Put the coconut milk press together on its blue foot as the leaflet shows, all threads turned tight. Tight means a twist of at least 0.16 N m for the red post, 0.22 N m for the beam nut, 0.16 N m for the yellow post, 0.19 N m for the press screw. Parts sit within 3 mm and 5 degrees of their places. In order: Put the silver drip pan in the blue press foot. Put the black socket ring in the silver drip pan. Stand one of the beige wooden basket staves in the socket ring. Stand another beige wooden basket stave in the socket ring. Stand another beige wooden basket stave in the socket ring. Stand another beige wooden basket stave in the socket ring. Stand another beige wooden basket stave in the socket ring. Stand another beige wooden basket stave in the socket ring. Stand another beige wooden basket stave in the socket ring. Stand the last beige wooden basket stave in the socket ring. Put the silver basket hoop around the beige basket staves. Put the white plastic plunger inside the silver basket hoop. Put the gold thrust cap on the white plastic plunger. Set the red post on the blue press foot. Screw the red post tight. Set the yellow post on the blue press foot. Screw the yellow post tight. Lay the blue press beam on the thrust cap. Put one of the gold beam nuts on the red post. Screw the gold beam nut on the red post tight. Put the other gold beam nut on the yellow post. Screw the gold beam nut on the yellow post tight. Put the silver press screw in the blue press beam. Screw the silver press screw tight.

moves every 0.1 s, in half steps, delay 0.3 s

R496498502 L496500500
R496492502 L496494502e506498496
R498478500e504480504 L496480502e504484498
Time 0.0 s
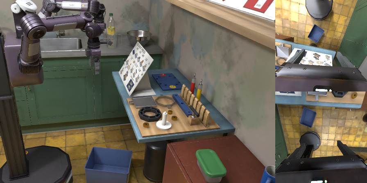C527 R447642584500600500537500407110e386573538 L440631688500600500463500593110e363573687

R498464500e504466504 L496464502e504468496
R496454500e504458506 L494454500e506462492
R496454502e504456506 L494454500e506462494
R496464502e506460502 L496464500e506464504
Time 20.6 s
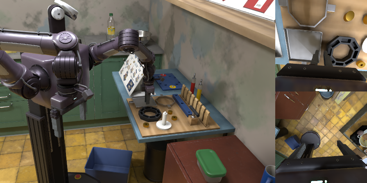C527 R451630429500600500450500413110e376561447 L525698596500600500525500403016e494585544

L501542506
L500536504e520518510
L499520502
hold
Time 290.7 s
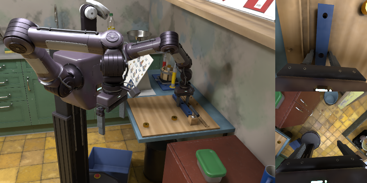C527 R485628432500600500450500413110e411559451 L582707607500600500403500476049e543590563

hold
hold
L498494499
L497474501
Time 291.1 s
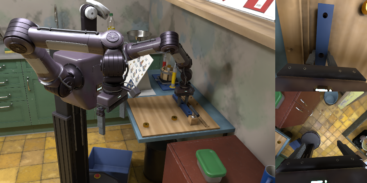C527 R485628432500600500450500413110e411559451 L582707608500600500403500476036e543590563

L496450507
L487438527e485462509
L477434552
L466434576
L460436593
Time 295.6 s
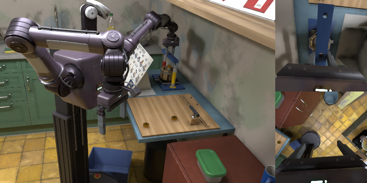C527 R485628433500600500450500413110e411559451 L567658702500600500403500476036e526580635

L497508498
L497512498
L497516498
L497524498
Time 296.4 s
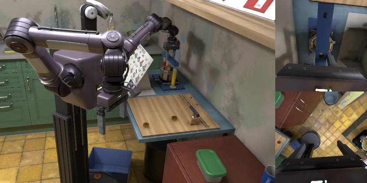C527 R485628433500600500450500413110e411559451 L569665703500600500403500476036e528583636

hold
hold
hold
L497498498498500499512
hold
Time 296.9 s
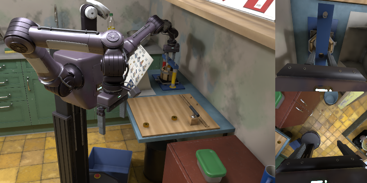C527 R485628433500600500450500413110e411559451 L569669703500600500403500476036e530585636

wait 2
L496500500
hold
L496482500
L497452498
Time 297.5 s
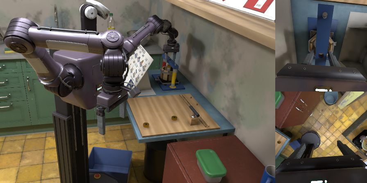C527 R485628432500600500450500413110e411559451 L569669702500600499403500476048e529586636

L497434498
L496436500
L496456500
L497480501
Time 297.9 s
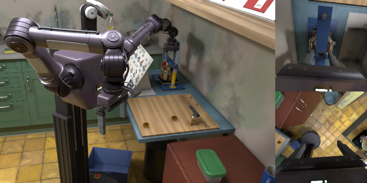C527 R485628433500600500450500413110e411559451 L569665702500600499403500476048e528584636

L498496499
hold
hold
hold
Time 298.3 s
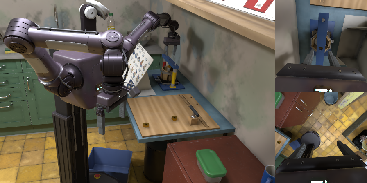C527 R485628432500600500450500413110e411559451 L568655702501600499403500476048e524580637

B500499499
B497492494
B493479484
B488466473
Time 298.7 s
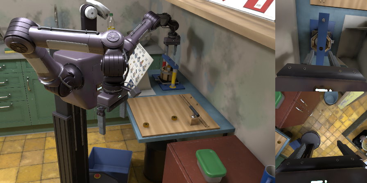C527 R485628433500600500450500413110e411559451 L569655702500600499403500476048e524580637

B485455464
B482449459
B481447458
L500504504500500500500 B482451460
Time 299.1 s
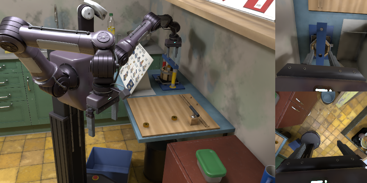C527 R474627426499600499446499416110e399559446 L570656692500600499402500481048e521580626

B485459466
B489470475
B494483487
hold
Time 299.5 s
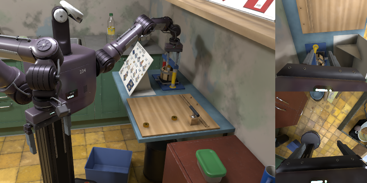C527 R437628404500600501436501424110e368559436 L566654656501600500400501494048e512580600

hold
hold
hold
hold
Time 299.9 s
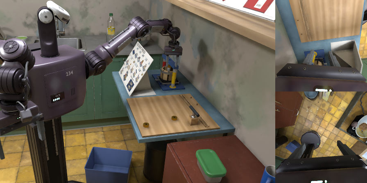C527 R422628399500600500432501427110e355559434 L564654644501600500400501499048e507581591

hold
hold
hold
hold
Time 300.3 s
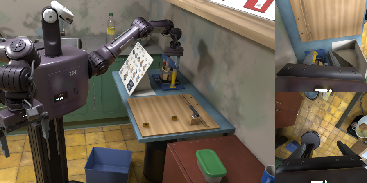C527 R424628400500600500432500427110e356559434 L565655645500600499400500498048e507580591

hold
L489492488500494500500
L481488470500484500500
L473502446500470500500
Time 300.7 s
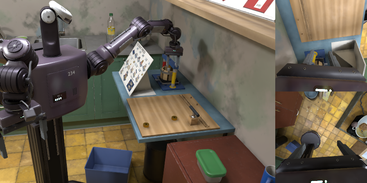C527 R424628400500600500432500427110e356559434 L565655645500600499400500498048e507581591

L465522424500458500500
L457540406500448500500
L452548396500440500500
L450550391500434500500e491474393
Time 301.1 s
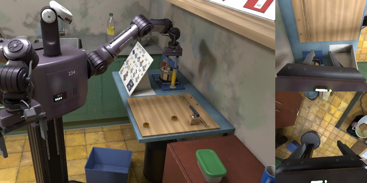C527 R424628400500600500432500427110e355559434 L562655638500600499401500486048e508575582

L448548390500430500500
L447546388499424502500
L449544386497422501500
L451542387498420499500
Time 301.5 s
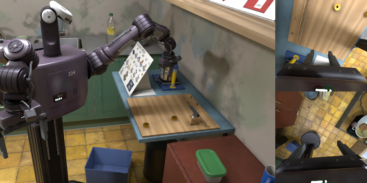C527 R424628400500600500432500427110e355559434 L553665616501600500417501444048e510569556

L451542387500418500500e454480439
L448542388499420502500e452482449
L448542390498422499500e457486455
L447546392498424499500e462492457
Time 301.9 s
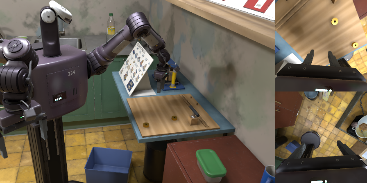C527 R424628400500600500432500427110e355559434 L542676590501600500464500407048e502565538

L450546395499430502500e467496461
L454544407499438502500
L461542425498448499500
L475536451498466499500
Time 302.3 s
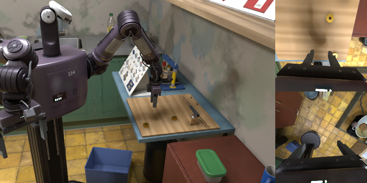C527 R424628400500600500432500427110e355559434 L530686565501600500523500403048e492562527

L486530474500482500500e510522478
L493520489500492500500e509524474
L497512497498496499500e505518479
L498504499e503510491
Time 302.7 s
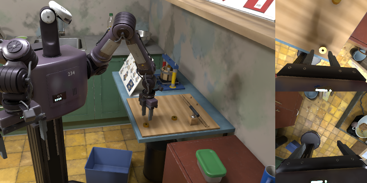C527 R424628399500600500432500427110e355559434 L522695548500600500558500418048e489563521

hold
hold
hold
hold
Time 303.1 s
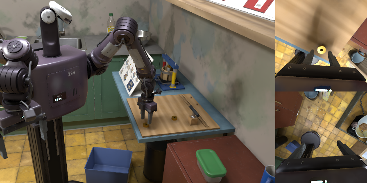C527 R424628400500600500432500427110e355559434 L521699546500600500562500421048e490567517

hold
hold
L501500503
L503500503
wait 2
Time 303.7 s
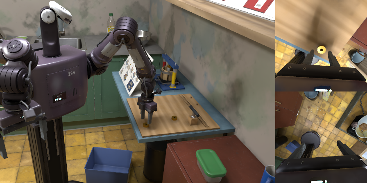C527 R424628400500600500432500427110e355559434 L521699547500600500561500421048e490567517

hold
L499518502500498500500
L501534503
L504538501
L504532501
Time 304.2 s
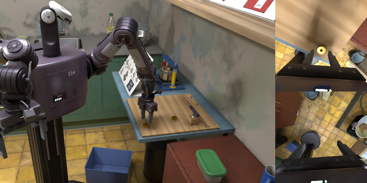C527 R424628400500600500432500427110e355559434 L522699547500600500561500421048e491567517

L499518502
hold
hold
hold
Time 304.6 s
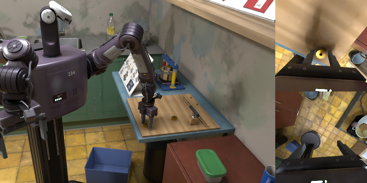C527 R424628400500600500432500427110e355559434 L523706547500600500562500422048e497573516

L499500502
L499500502500500500473
hold
hold
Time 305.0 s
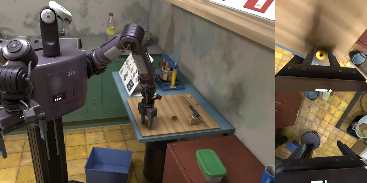C527 R423628400500600500432500427110e355559434 L522707547500600500562500422048e498573516

hold
hold
hold
L499486502
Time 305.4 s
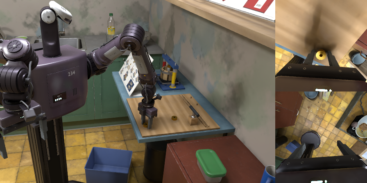C527 R424628400500600500432500427110e355559434 L523707547500600500562500422037e498573516

L500464500
L513452494
L533452484
L561454473
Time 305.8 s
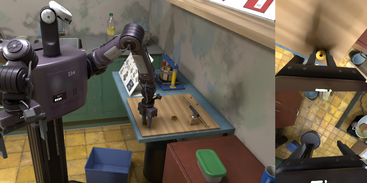C527 R424628400500600500432500427110e355559434 L523706547500600500562500422032e497572516

L584456460
L597456447e503508491
L595454440e507518481
L584452430e507520481
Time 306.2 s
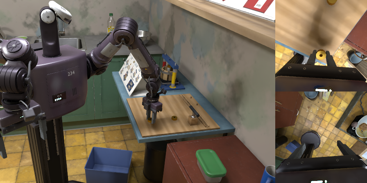C527 R423628400500600500432500427110e355559434 L530696543500600500562500422032e491567517

L572452417e505522479
L557458406e505524479
L546468395e508530477
L536476392e511536474
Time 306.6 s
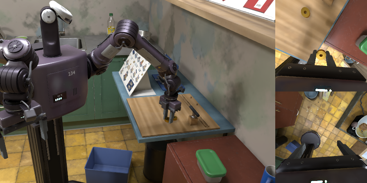C527 R424628400500600500432500427110e355559434 L551686529500600500562500422031e491569514

L529486394e515540476
L521496412e518542479
L513508441e519540483
L507510469e517530489
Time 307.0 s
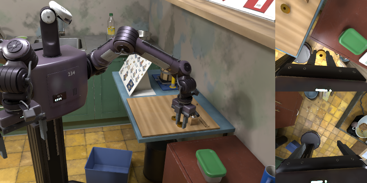C527 R424628400500600500432500427110e355559434 L562678506500600500562500422031e492575508

L502506488
hold
hold
hold
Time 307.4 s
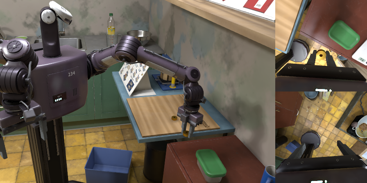C527 R424628399500600500432500427110e355559434 L566679491500600500562500422031e494583504

hold
L499496504
R499488502e507490498 L499488504e507492505
R497472503e507472498 L499472504e508476503
R497458503e507460498 L497458501e508466503
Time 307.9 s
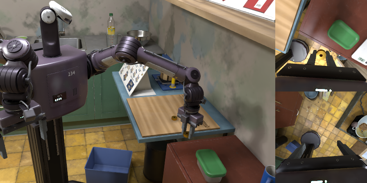C527 R424628400500600500432500427110e355559434 L566680491500600500562500422031e494583504

R497452503e509456499 L497452501e506462502
R499452502e511456500 L497452501e505462504
R499460502e508460496 L499460504e508466503
R499476502e503468491 L499474504e511474500
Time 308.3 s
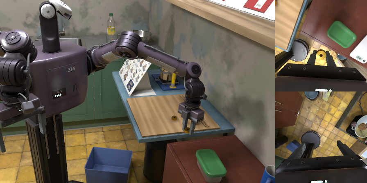C527 R423621400500600500432500427110e355554435 L566673491500600500562500422031e494578504

hold
hold
hold
hold
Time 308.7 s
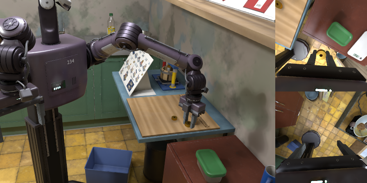C527 R424614400500600500432500427110e355545434 L566665491500600500562500422031e494569504

hold
B501501502
B503506511
B507514524
B511522539
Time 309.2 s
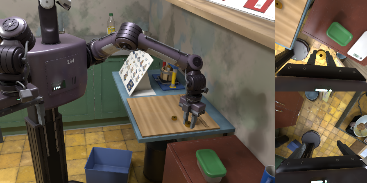C527 R424614399500600500432500427110e355545434 L566666491500600500562500422031e494569504

B515529551
B517534560
B519538566
L495496502 B519540570
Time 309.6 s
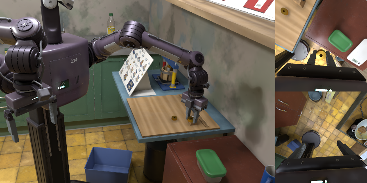C527 R437614403501600501437501422110e368545433 L573665504501600501567500426031e502569513

B519540571
B518538568
B517535563
R496498502 B515531555
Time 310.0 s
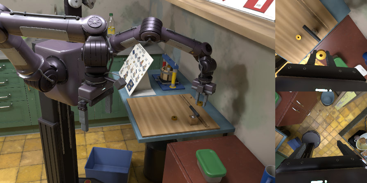C527 R480614420500600500454500411110e404545435 L592666547500600500581500441031e519569540

B512525544
B509517531
B505509517
hold
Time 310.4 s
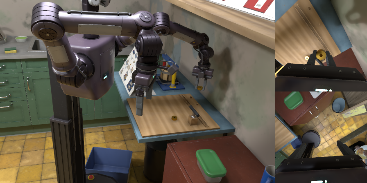C527 R515614445500600500473500404110e437545444 L601666592500600500591500458031e530569570

hold
hold
hold
hold
